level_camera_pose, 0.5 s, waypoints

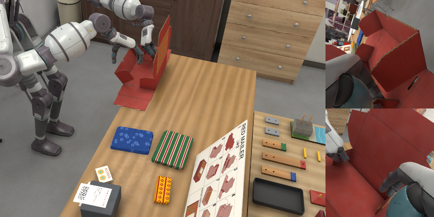R -114 898 1359, 2 100 4, 99 -3 12, 102, tips 21 -3 153, 30 119 155, 6 119 154. L 33 1000 1576, 54 83 -15, 25 1 97, 0, tips 15 -46 152, 26 -62 154, 7 -63 152. Base. Camera 1050, 5 66 75, 100 -8 0
R472724590502600504599497512102t500500500i500500500m500500500 L508750644554583485525501597000t500500500i500500500m500500500 B500500500

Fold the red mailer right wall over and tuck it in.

R461731584517595527593493464102m500501500 L509754644552584486525500597000t510473489i503520491m500504498
